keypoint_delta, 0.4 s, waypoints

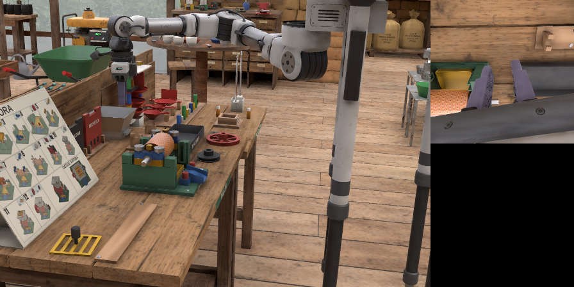R -277 404 1700, 0 100 0, -3 0 100, 26. Base. Camera 1399, 1 30 95, 100 -2 0

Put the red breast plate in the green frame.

R439494547529500512470500489 B500500500
